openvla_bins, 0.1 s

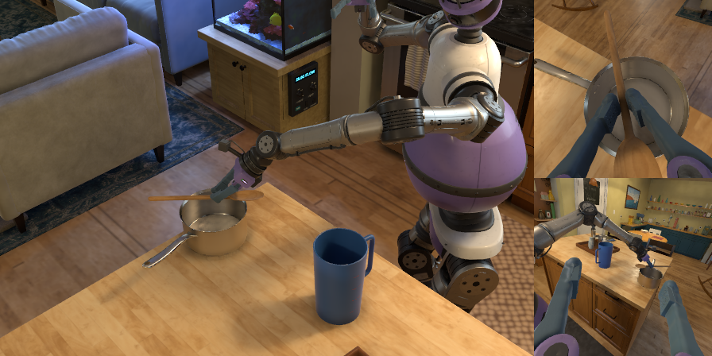R 250 -478 1901, -28 65 -71, -95 -5 32, 100. L -126 41 1683, -69 57 45, 2 -61 79, 9. Camera 1203, -4 -79 -61

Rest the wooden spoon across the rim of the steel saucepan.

128 128 128 128 128 128 255 126 129 131 129 129 130 0
